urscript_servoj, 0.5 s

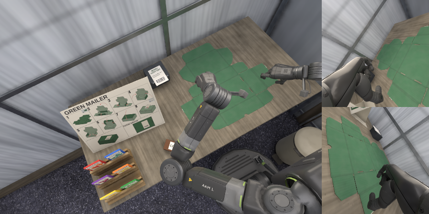R joints 50 67 -67 124 44 -45 20, 433 -212 78, 23 -6 -97, 73 67 14, 32, tips 16 14 109, 16 79 110, 6 44 75, -10 40 66, -21 39 60. L joints 62 42 -46 117 51 -87 28, 491 152 233, 16 6 -99, -88 45 -11, 32, tips 16 -14 109, 16 -79 110, 6 -44 74, -10 -40 66, -21 -39 60. Torso joints 343. Base. Camera 178 430 1008, 39 -8 -92, -44 -89 -11
servoj([0.8785, 1.1629, -1.1757, 2.1580, 0.7709, -0.7921, 0.3418]) # right
rq_move(170) # right
set_thumb([0.016, 0.014, 0.109]) # right
set_index([0.016, 0.079, 0.110]) # right
set_middle([0.006, 0.044, 0.075]) # right
set_ring([-0.010, 0.040, 0.066]) # right
set_little([-0.021, 0.039, 0.060]) # right
servoj([1.0860, 0.7248, -0.7973, 2.0449, 0.8824, -1.5210, 0.4854]) # left
rq_move(170) # left
set_thumb([0.016, -0.014, 0.109]) # left
set_index([0.016, -0.079, 0.110]) # left
set_middle([0.006, -0.044, 0.074]) # left
set_ring([-0.010, -0.040, 0.066]) # left
set_little([-0.021, -0.039, 0.060]) # left
set_torso([0.343])
set_base([0.000, 0.000, 0.0000])

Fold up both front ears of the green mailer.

servoj([0.8102, 1.1612, -1.1883, 2.1508, 0.6829, -0.7480, 0.3785]) # right
rq_move(186) # right
set_thumb([0.016, 0.020, 0.109]) # right
set_index([0.017, 0.072, 0.106]) # right
set_middle([0.006, 0.044, 0.071]) # right
set_ring([-0.010, 0.040, 0.064]) # right
set_little([-0.021, 0.039, 0.057]) # right
servoj([0.7440, 0.9093, -0.8373, 2.2052, 0.7473, -1.1706, 0.3111]) # left
rq_move(186) # left
set_thumb([0.016, -0.020, 0.109]) # left
set_index([0.017, -0.072, 0.106]) # left
set_middle([0.006, -0.044, 0.072]) # left
set_ring([-0.010, -0.040, 0.064]) # left
set_little([-0.021, -0.039, 0.057]) # left
